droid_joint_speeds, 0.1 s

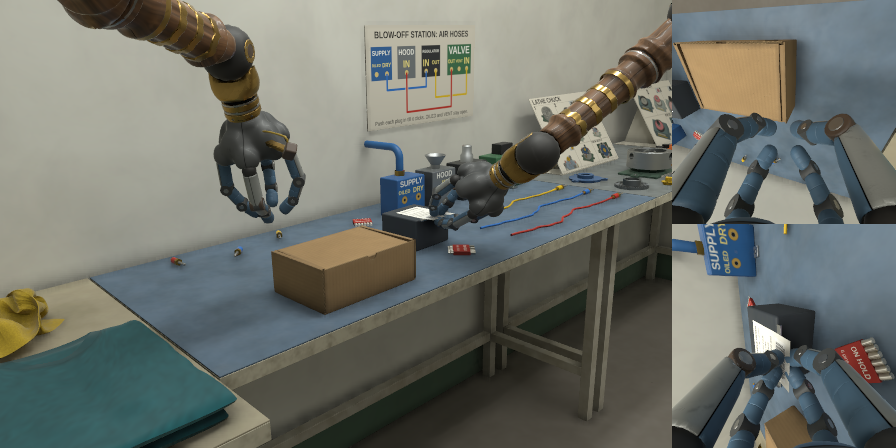R joints 64 74 -137 113 -17 -54 -27, 682 -305 82, 82 2 -57, -43 69 -58, 9, tips 0 -13 180, 14 1 180, 0 15 180, -16 0 179. L joints 50 81 -107 105 78 -55 12, 696 155 188, 17 -30 -94, -68 65 -34, 31, tips 0 24 178, 27 0 179, 0 -26 179, -26 0 179. Torso joints 465. Base. Camera -164 712 436, 74 -61 -27, -65 -76 -4

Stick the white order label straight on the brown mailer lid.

[0.00, 0.01, 0.01, 0.01, 0.01, -0.01, 0.00, 1.00, 0.000, 0.051, -0.028, -0.078, -0.002, -0.045, 0.001, -0.077, -0.048, 0.078, -0.003, -0.045, 0.00, 0.00, 0.00, 0.00, 0.00, 0.00, 0.00, 0.85, 0.000, 0.000, 0.000, 0.000, 0.000, 0.000, 0.000, 0.000, 0.000, 0.000, 0.000, 0.000, 0.000, 0.000, 0.000, 0.00]
